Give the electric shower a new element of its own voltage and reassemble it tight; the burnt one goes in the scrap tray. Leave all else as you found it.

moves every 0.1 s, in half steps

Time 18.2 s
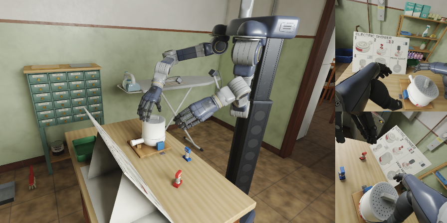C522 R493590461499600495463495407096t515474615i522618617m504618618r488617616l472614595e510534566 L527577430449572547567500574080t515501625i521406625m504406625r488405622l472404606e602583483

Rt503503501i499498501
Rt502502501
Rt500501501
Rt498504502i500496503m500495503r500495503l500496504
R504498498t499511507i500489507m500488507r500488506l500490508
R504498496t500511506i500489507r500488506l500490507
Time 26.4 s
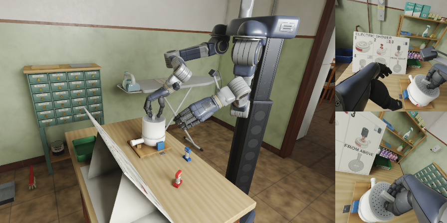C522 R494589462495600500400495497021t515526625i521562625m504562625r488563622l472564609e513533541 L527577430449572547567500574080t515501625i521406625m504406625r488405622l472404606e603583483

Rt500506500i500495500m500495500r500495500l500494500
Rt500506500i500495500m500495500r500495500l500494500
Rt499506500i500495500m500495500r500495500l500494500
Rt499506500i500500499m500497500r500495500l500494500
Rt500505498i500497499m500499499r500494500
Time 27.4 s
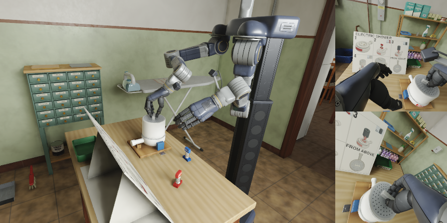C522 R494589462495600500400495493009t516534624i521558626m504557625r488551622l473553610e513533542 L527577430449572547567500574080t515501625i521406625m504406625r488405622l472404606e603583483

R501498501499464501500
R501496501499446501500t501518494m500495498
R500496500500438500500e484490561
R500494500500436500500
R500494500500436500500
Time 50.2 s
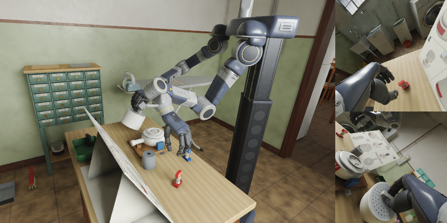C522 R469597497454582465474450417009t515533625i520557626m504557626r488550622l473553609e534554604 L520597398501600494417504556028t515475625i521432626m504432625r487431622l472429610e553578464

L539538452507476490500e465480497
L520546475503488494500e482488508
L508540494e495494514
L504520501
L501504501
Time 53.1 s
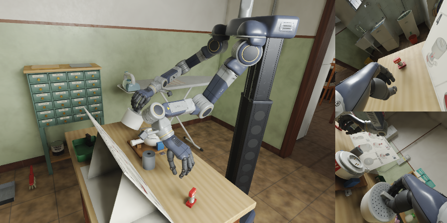C522 R469597497454582465474450417009t515532625i521556626m504556625r488550622l473553609e534554604 L523616393505600497413506550010t516464625i521438626m504439626r487431622l472429610e550576465

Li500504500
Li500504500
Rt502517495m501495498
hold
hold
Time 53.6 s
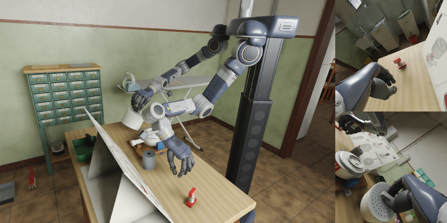C522 R469597497454582465474450417009t515532625i521556626m504557625r488550622l473553609e534554604 L523616393505600497413506550006t516464625i521443626m504443625r487431622l472429610e550576465

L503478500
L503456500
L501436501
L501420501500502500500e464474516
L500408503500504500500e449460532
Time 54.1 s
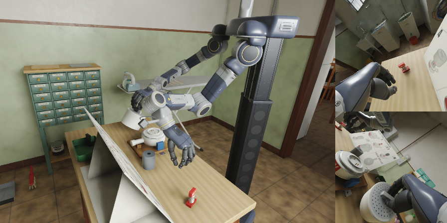C522 R469597497454582465474450417009t515532625i521556626m504557625r488550622l473553609e534554604 L523603393505600497414506550006t516464625i521443626m504443625r487431622l472429610e546573467

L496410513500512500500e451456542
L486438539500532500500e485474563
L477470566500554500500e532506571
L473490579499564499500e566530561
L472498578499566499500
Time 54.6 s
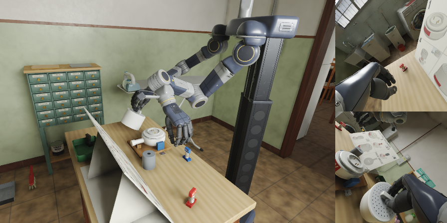C522 R468597497454582465474450417009t515532625i521556626m504557625r488550622l473553609e534554604 L518590405504600495437506577006t516464625i521443626m504443625r487431622l472429610e548571482

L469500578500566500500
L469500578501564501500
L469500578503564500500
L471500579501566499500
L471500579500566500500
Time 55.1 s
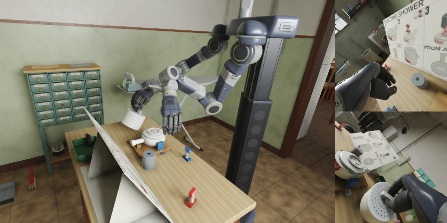C522 R469597497454582465474450417009t515532625i521556626m504557625r488550622l473553609e534554604 L509590426501600494494506600006t516464625i521443626m504443625r487431622l472429610e568580485

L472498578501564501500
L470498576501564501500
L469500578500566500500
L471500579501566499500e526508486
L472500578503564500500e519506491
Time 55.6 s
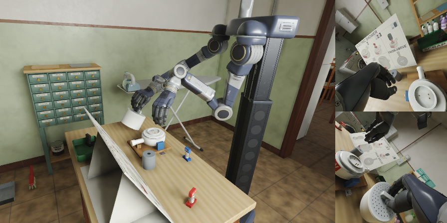C522 R469597497454582465474450417009t515532625i521556626m504557625r488550622l473553609e534554604 L501590446498600494548506588006t516464625i521443626m504443625r487431622l472429610e580584480

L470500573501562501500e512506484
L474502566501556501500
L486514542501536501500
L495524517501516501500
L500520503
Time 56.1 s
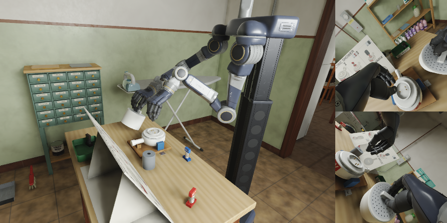C522 R469597497454582465474450417009t515532625i521556626m504557625r488550622l473553609e534554604 L494593462495600497583506556006t516464625i521443626m504443625r487431622l472429610e584586475

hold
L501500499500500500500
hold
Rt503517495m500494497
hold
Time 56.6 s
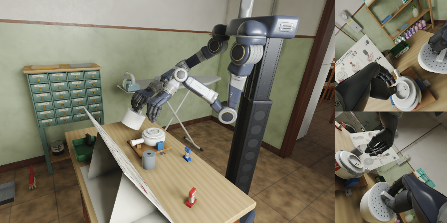C522 R469597497454582465474450417009t515532625i521556626m504557625r488550622l473553609e534554604 L494594462496600497583505556006t516464625i521443626m504443625r487431622l472429610e584586474

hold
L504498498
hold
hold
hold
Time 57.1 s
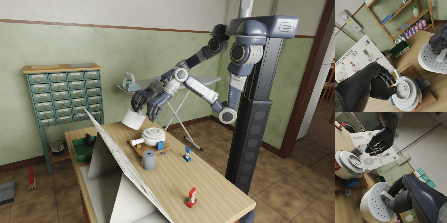C522 R469597497454582465474450417009t515532625i521556626m504556625r488550622l473553609e534554604 L494594462495600497583505556006t516464625i521443626m504443625r487431622l472429610e584586474

L509498481500494500500t499508500i500491500m500492500r500503500l500503500
L518496462500484500500t499511500i500488500m500489500r500500499l500500499
L530496438500474500500r500499500
L538498418500466500500
L542500408500460500500l500499500
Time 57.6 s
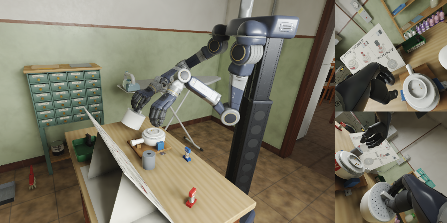C522 R469597497454582465474450417009t515532625i521556626m504556625r488550622l473553609e534554604 L501593447496600496569505572027t515474625i521432626m504432625r487431622l472429609e586587471

L544500405500454500500
L544500405500446500500
L544500405500440500500
L544500405499438499500
L544498405497436500500e444486540
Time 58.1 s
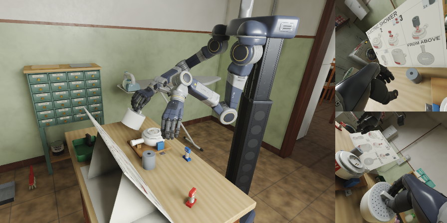C522 R469597497454582465474450417009t515532625i521556626m504556625r488550622l473553609e534554604 L512593421499600495522505597028t515474625i521431626m504432625r487431622l472429609e582586473

L544498405499434501500e429480541
L543500406500434500500
L543500403499434499500
L543498403499436499500
L543498403497436500500
